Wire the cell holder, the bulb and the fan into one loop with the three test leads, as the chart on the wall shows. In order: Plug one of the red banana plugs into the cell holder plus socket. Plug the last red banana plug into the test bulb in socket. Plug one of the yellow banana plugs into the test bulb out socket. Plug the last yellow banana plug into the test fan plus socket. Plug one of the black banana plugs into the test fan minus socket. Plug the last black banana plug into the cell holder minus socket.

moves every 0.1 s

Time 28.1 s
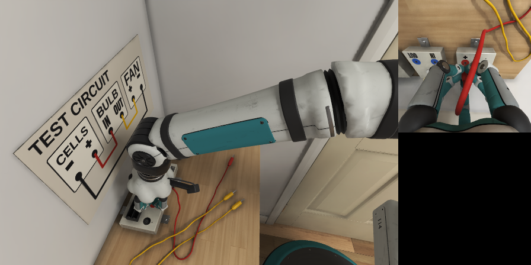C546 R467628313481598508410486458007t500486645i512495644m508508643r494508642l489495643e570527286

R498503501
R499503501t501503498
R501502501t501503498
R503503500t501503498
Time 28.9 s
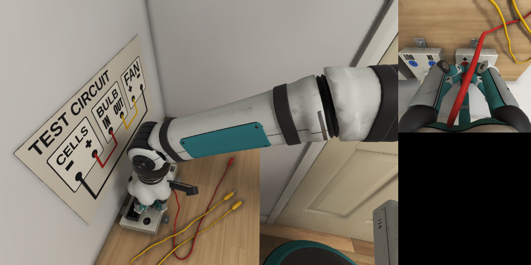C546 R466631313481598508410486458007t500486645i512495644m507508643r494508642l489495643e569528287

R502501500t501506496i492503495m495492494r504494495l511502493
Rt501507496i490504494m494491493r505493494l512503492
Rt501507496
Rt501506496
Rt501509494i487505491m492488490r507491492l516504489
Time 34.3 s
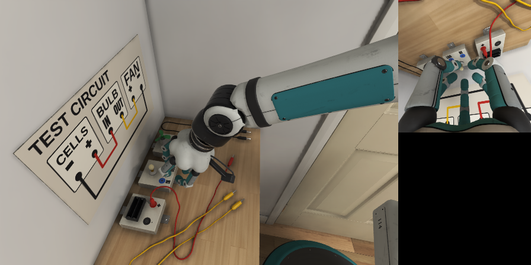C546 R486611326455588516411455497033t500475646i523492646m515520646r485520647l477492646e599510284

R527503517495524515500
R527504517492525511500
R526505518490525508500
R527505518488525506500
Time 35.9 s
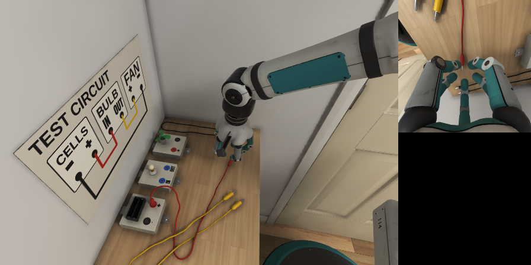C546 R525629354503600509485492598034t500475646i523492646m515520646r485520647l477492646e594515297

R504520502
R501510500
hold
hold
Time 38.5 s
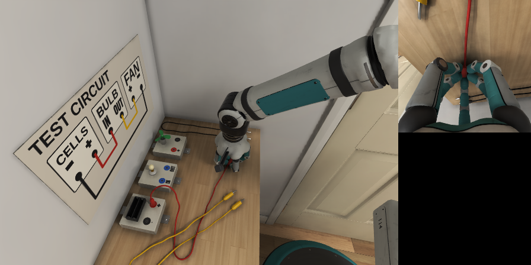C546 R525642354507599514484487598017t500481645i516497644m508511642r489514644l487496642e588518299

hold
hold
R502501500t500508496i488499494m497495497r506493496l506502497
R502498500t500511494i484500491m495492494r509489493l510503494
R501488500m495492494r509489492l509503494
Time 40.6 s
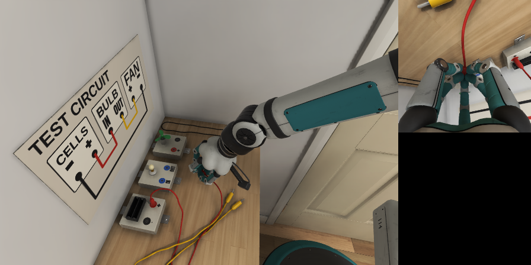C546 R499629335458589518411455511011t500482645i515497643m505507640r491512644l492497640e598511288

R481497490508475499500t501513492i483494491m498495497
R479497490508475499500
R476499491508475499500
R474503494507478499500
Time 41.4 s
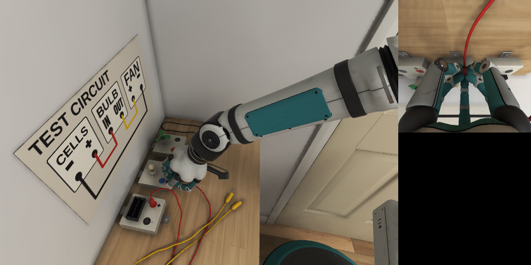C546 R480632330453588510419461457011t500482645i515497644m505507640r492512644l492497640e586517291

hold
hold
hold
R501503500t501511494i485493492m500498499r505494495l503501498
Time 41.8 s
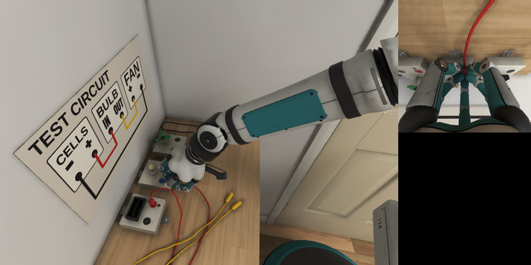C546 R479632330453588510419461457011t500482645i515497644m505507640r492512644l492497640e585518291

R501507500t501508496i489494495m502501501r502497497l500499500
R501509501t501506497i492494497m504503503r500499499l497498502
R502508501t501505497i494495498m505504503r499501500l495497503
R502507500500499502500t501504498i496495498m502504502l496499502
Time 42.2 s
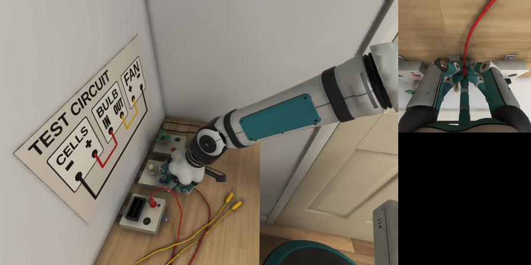C546 R479635330452587510419461457014t500482645i515497644m508509642r491512644l490496642e584519292

R502507499500500503500t501502499i497495500m502504502r498503502l496500502
R502510500500500503500
R502512500500500503500i498495500l497500501
R502512500t500500501i499498500r500500501
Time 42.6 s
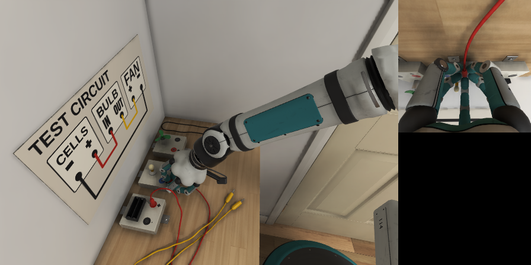C546 R479636330447584510421456456018t500482645i516496645m509513644r490514643l486495643e584518292

Rr500499501l498499501
Rm501501501
hold
Ri499500499
Rm500501500
hold
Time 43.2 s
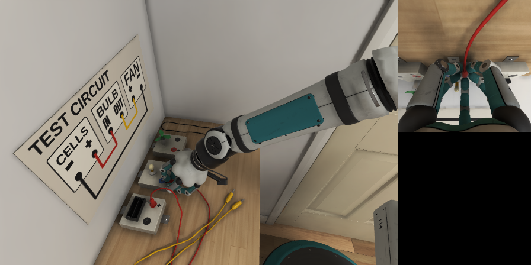C546 R479636330446584511422455456019t500482646i517495645m510514644r490515643l484495644e584518292

Ri499500500r500499502
hold
R500500501500500500500
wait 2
Rt500501499i498500499m500499500r500498500
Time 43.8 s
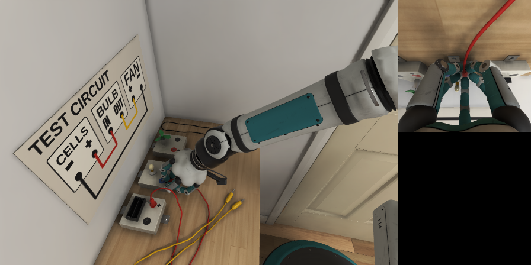C546 R479636331446583511422455456019t500482646i516495645m510514644r490515644l484495644e584518292

hold
hold
R503506499500500498500t500501500i497501499m499498500r501497500l502501500
R504509498500500497500t500502500i496501499m498497499r502496499l503501499
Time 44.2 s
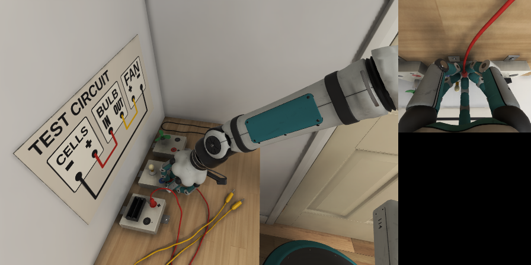C546 R479636331446584511422456456018t500482645i515495645m510513644r490514644l484495644e584518292

R503507498
R503505499t500502499
R503502499499499497500i498501498
R503499499498499496500
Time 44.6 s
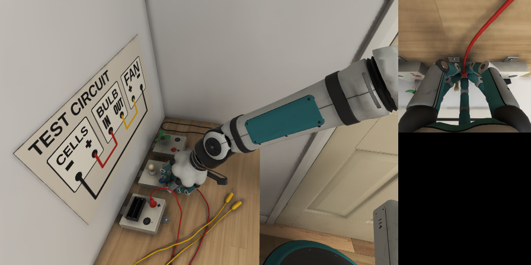C546 R479636330448584511421457456016t500483645i514496645m508511644r489515645l486496644e584518292

R503497499498500493500r504495497
R505495499498500491500i498500499
R508494498497500488500t500502499i497500499m499499499r505495497l502501499
R511493498496500486500t500504499i494501498m498498498r505494497l504502498
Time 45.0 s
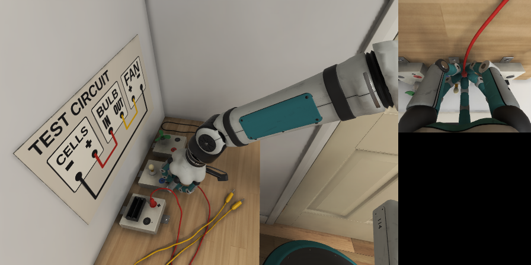C546 R481635330459591508416466457014t500484645i514496644m508510643r490513644l487495644e584519292

R513494498496500484500t500504498i493502497m497497498r504494497l505502498
R513497498496500483500t500505498i492502496m497496498r504493497l506502497
R510500498496500482500t500505497i492502495m497495497r505492495l506502496
R505503499497500483500t500505497i491502495m496494496r506492495l507502496
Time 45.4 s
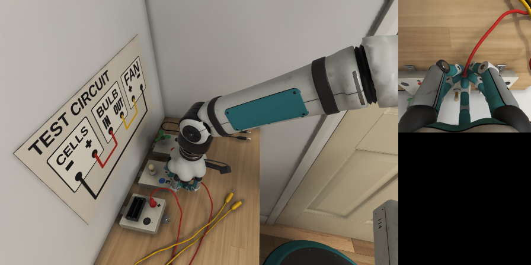C546 R487634329482598503410485458011t500486644i512496644m507509643r492512644l488496643e580521293

R498503501498500489500t500505497i490502494m496493495r506491493l508503495
R493502502499500497500t500506497i490503494m495493495r507490493l509503495
R491499503501500506500i489503493m494492494r508489492l510504494
R490497503503500512500t500507496i488503493m494491494l511504493
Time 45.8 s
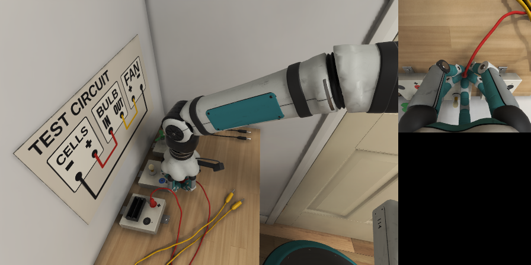C546 R484635329488599502409490459010t500487644i512496643m507509642r492512644l489496643e575525294

R488494503503500513500r508489491
R487494504502500511500
R487496504502500508500r505493495
R489498503502500506500t500504498i493502496m497497497r502496498l506502497
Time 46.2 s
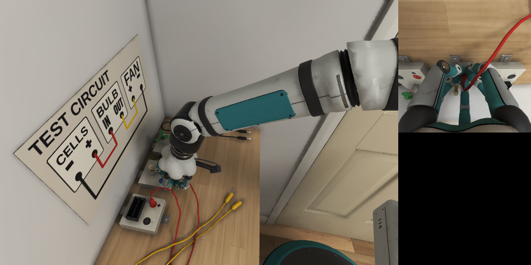C546 R479633330474596505412478458006t500487643i511496643m507508642r494508642l489496643e577523293

R493499502501500504500t500505498i492503496m495495497r503495497l508503496
R498498501t500507497i490504494m494493495r505492495l510503494
R501495500t500508495i487505492m493491493r506491493l512504492
R504492500t500509495r506490493l513504492
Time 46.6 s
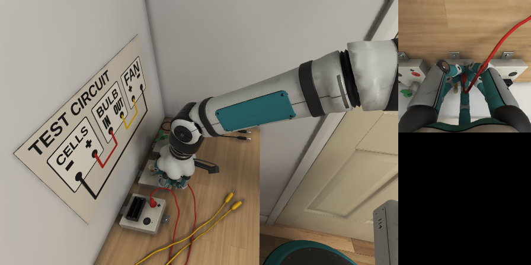C546 R477633331471596506412476458007t500487644i512496643m506508643r494509643l489496643e578523293

R504486500500500500500
R502482500499500499500
R497482501499500497500
R492485502499500496500
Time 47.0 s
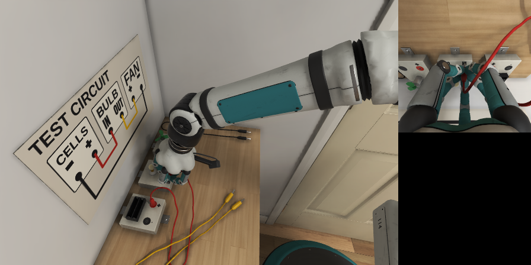C546 R477626331473596505412477458006t500487644i511496643m506509642r494508642l489496643e579522292

R487491503499500495500
R486496504498500493500
R486501504498500491500
R489503503498500491500
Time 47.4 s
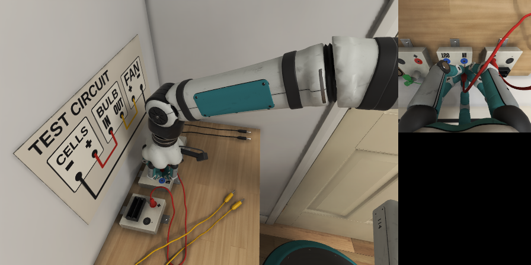C546 R471625332483598503410486459006t500487644i511496643m506509642r494508642l489496643e571528295

R494502502499500494500
hold
hold
hold
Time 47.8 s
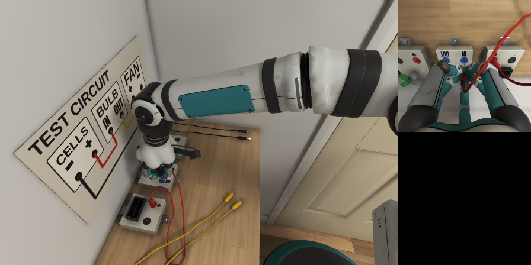C546 R470625332489599503409491459006t500487644i511496643m506509642r494508642l489496643e568532296

hold
R503502500501500502500
R506504499503500503500
R506505499
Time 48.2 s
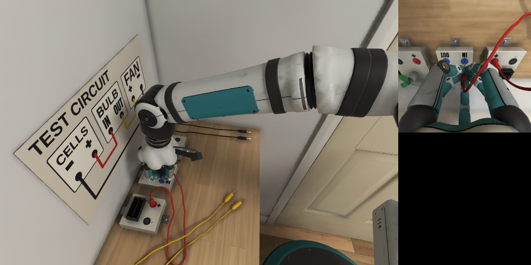C546 R471627332486599505410489459006t500487644i511496643m506509642r494508642l489496643e569530295

R503504500
R500504501
R499503501
R499503501
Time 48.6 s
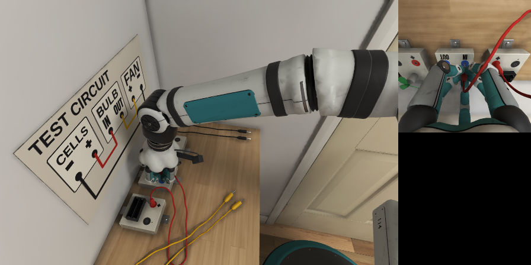C546 R470629332486599505410489459006t500487644i511496643m506509642r494508642l489496643e569531295

R499503501
R500503500
R502503500
R502503500
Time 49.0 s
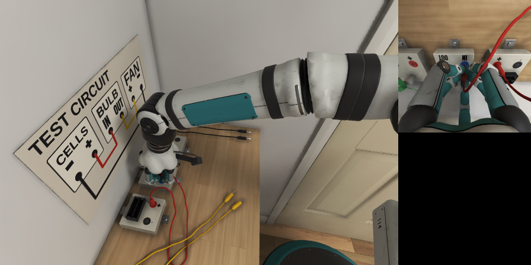C546 R470630332486599505410489459006t500487644i511496643m506509642r494508642l489496643e568532295

R502502500
hold
hold
hold
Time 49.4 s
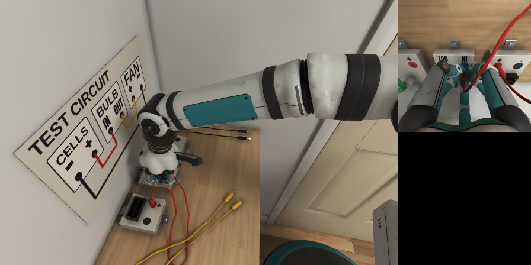C546 R470631332486599505410489459006t500487644i511497643m506508642r494508642l489496643e568532295

R501503500t500515491i478507485m488484486r512483486l521507485
R501506500t500521485i471509476m484477477r516477477l529509476
R501509500t500522485i471509475l529509475
R501510500i471509475m483477477r516477477
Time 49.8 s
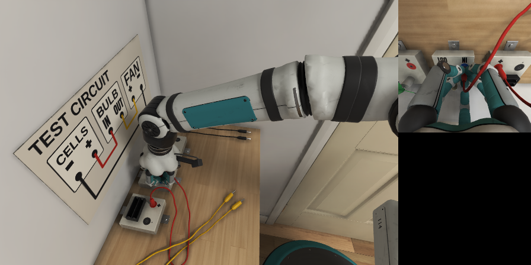C546 R470633332486599505410489459004t500488643i511497643m506508642r495508642l490497643e567532295

R501510500l529509475
R502511500
R501511500t500521484m483477476
R501510500
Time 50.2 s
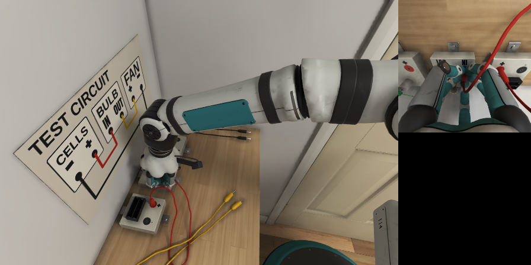C546 R470634332486599505410489459004t500488643i511497643m506508642r495508642l490497643e567533296

hold
hold
hold
R501503500
R501498500
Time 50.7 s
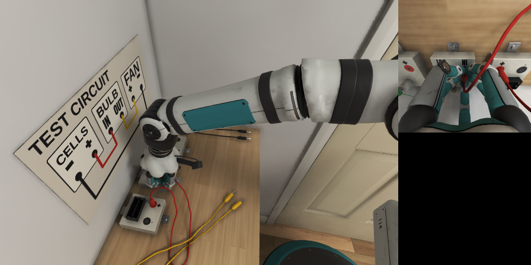C546 R470634332486599505410489459004t500488643i511497643m506508642r495508642l490497643e567533296

R501498500
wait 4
R501499500t500519487i473508478m485479480r515479480l526508478
R501500500t500509495i486504491m492489492r507489492l514504491
Rt500496502i503498501m503504502r497503502l497499501
Rt500491503i509496503m507509504r493509504l491497503
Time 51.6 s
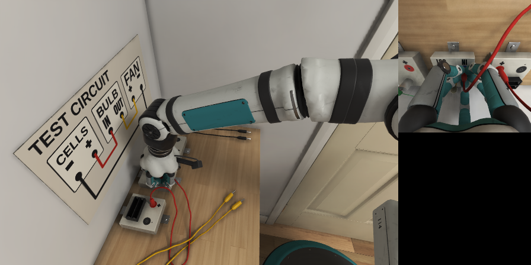C546 R470634332486599505410489459006t500487644i511497643m506509643r494509643l489497643e567533296

Rt500490503i510496504m508510505r492510505l490496504
Ri509497503l491497503
Rt500497501i504499502m502503502r498503502l496499502
Rm499500500l499500500
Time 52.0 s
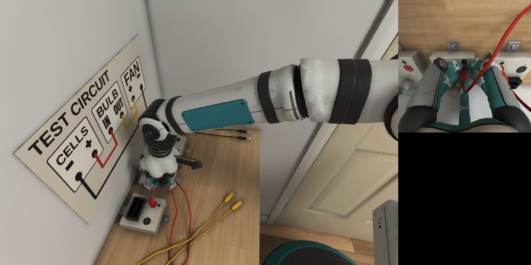C546 R470634332486599505410489459027t500479647i520494647m513518647r487518647l479493647e567533296

Rm499499499r500499499
Rr500499499l501500499
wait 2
R502496501t500497500i503499500m501502500r499502500l498499500
R502491501500500501500i503498500
R503485500500500502500t500497500i503499500m502502500r499502500
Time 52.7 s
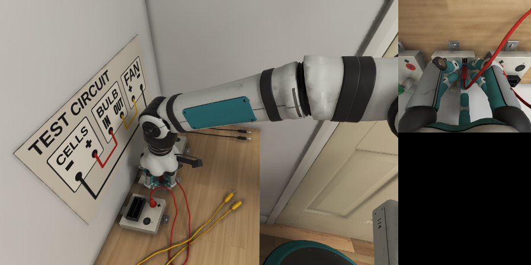C546 R470632332485599505410489459029t500476647i522493647m513518646r487518646l478493646e568532295

R503480499500500503500t500499500m502502500r499502500l498499500
R503474500499499504500t500499500r499502500
R504472500499499504500
R504471500
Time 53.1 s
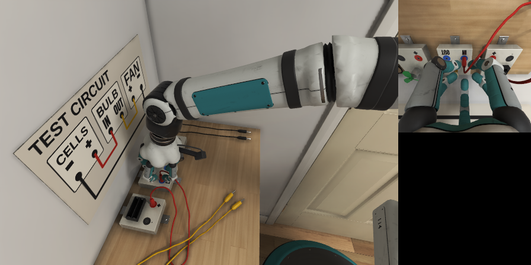C546 R471622332480598504411484458033t500475647i523493647m514520646r486520646l477492646e573527294

R505471500500502501500
R514474498500509505500
R525479495500516509500
R530487493500520513500
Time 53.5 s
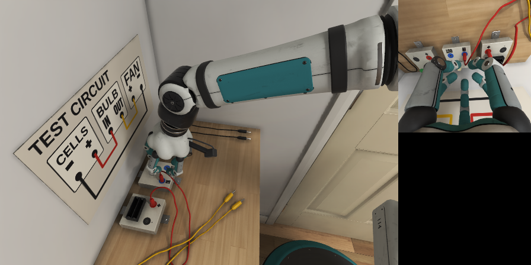C546 R478612330472596508407475473033t500475647i523493647m515520646r486520646l477492646e582519291

R528495494499522515500
R525500494498523516500
R523502495497524516500
R523503495495523516500
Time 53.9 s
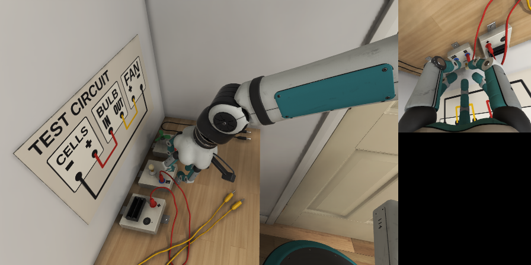C546 R487612328454587517412453506033t500475647i523493647m515520646r486520646l477492646e598510284

R522503495493523515500
R522503495490524512500
R521503495488524510500
R521504496486524507500
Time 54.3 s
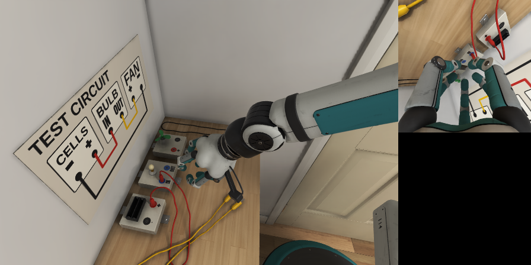C546 R496614326447582522430443543033t500475647i523493647m515520646r486520646l477492646e608507281

R521505496485523506500
R521505496485524504500
R521506495485524502500
R519506495485523498500
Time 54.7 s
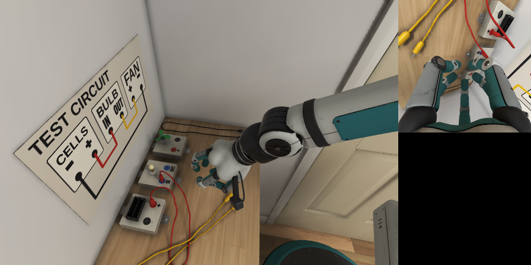C546 R505616324451584522453454575033t500475647i523493647m515520646r486520646l477492646e613506279

R517505496485523493500
R516505497485522489500
R516506497486521487500
R516508497488522485500
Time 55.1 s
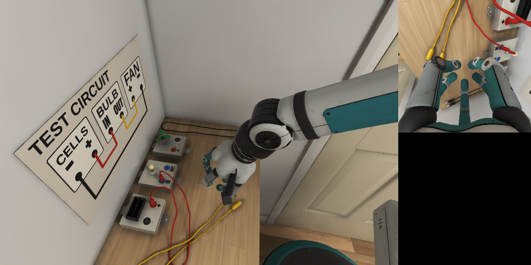C546 R512620323472595516476477594033t500475647i523493647m515520646r486520646l477492646e610507280

R515509497489522484500
R516512497491522484500
R516515498492521485500
R513521498494518487500
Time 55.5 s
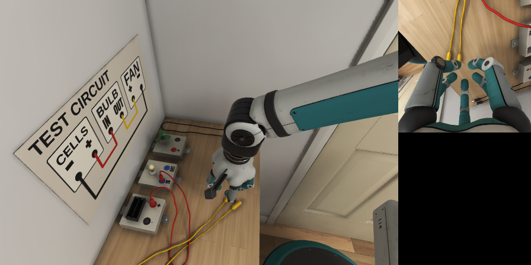C546 R519626321499600508504492600033t500475647i523493647m515520646r486520646l477492646e602509283

R510526498497513491500
R506525499499507495500
R503519500
R501510500
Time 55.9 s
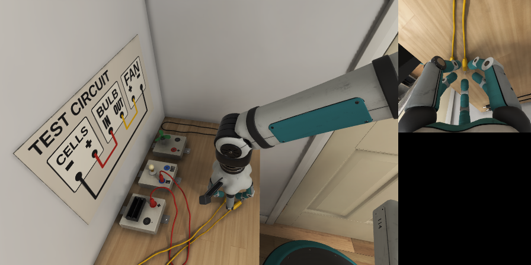C546 R521635321506600506513493599033t500475647i523493647m515520646r486520646l477492646e594512286

hold
hold
hold
R501506501
R501513500
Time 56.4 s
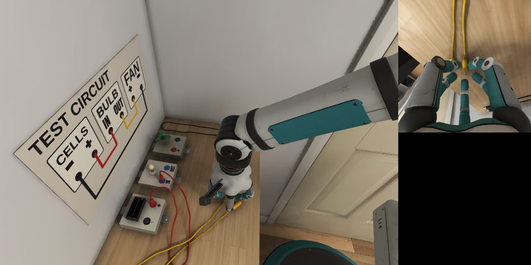C546 R521637321506600506513493599033t500475647i523493647m515520646r486520646l477492646e593513287

R502515500500499500500
R502511500
R501507500
R501505500
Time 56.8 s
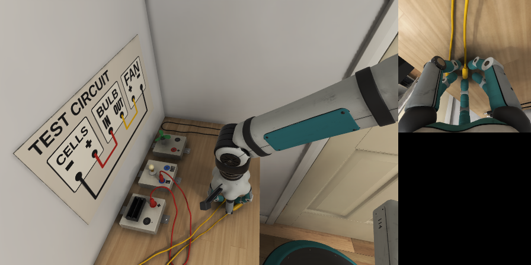C546 R521641321506600507512493599033t500475647i523493647m515520646r486520646l477492646e590514288

Rt500502500i498500500m499499500r500500501l500500501
R501505500499500501500i497501499r500500501l501501500
Rt500505498i493502497m496495497r503496498l506502497
Rt500508497i489504495m493491495r506492497l511504495
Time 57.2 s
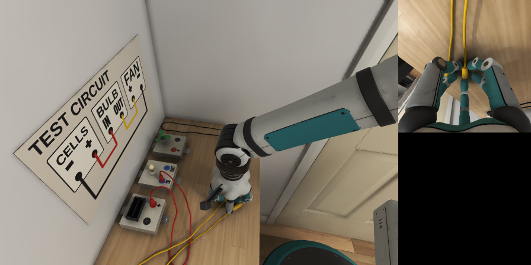C546 R521641321506600507512493599030t500477646i521493646m513518646r485519645l478493646e590514288

R501504499500500500500t500505498i493502497m496494497r504495498l507502497
R501505499502500498500t500504498i493502497m497495498r505494498l505502498
R501505499504500496500m498498499r506493497l503501499
Ri493501497m498498499
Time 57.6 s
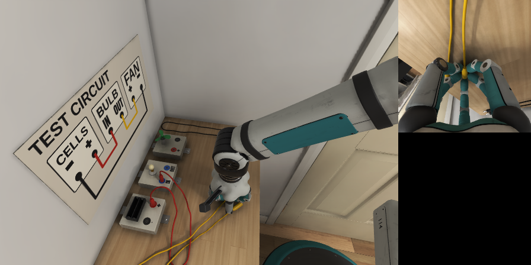C546 R521642321509599511511488599021t500482644i517495644m509511642r486518644l486496642e589515287

R501504500500500499500
hold
R502504500
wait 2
R502502500t500506497i488502494m497495497r507490495l505502497
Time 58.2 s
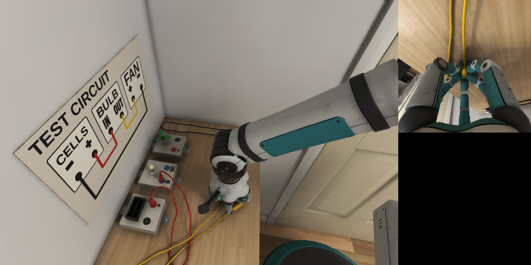C546 R521642321510599511511487599019t500482644i517496644m507511642r487517644l488496642e588515287

R502499500t500509496i484503491m494492494r510487493l509503494
R502489501t500510495l509503494
R501479503500499501500i484503491l507502496
R500477511501490504500t500507496i487500493m497496497r506493495l504502497
